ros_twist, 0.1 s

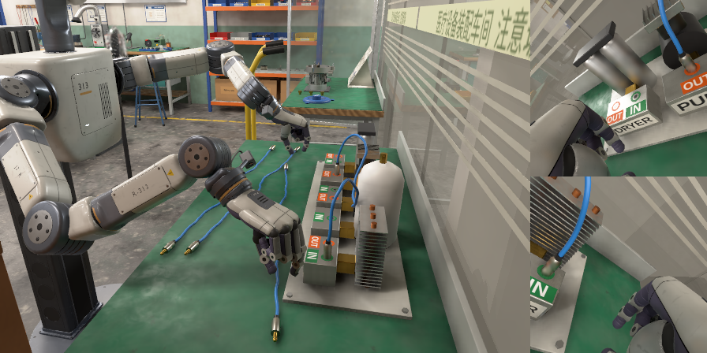R 717 -401 890, 18 -16 -97, 95 -22 21, 13, tips 15 27 124, 15 67 125, 6 43 74, -10 40 66, -21 39 59. L 655 205 891, 12 15 -98, -92 -36 -16, 13, tips 15 -27 124, 15 -66 126, 7 -43 74, -10 -40 66, -21 -39 60. Base. Camera 808 -936 1278, -20 90 -38, 98 22 0

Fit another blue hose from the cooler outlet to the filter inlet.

right_twist: {linear: {x: 0.000, y: -0.041, z: -0.029}, angular: {x: -0.59, y: 0.18, z: 0.25}}
right_gripper: {position: 0.013}
right_thumb: {thumb_x: 0.000, thumb_y: 0.000, thumb_z: 0.000}
right_index: {index_x: 0.000, index_y: 0.000, index_z: 0.000}
right_middle: {middle_x: 0.000, middle_y: 0.000, middle_z: 0.000}
right_ring: {ring_x: 0.000, ring_y: 0.000, ring_z: 0.000}
right_little: {little_x: 0.000, little_y: 0.000, little_z: 0.000}
left_twist: {linear: {x: -0.040, y: 0.051, z: -0.027}, angular: {x: 0.56, y: 0.31, z: -0.15}}
left_gripper: {position: 0.012}
left_thumb: {thumb_x: 0.000, thumb_y: 0.000, thumb_z: 0.000}
left_index: {index_x: 0.000, index_y: 0.000, index_z: 0.000}
left_middle: {middle_x: 0.000, middle_y: 0.000, middle_z: 0.000}
left_ring: {ring_x: 0.000, ring_y: 0.000, ring_z: 0.000}
left_little: {little_x: 0.000, little_y: 0.000, little_z: 0.000}
cmd_vel: {linear: {x: 0.000, y: 0.000}, angular: {z: 0.00}}
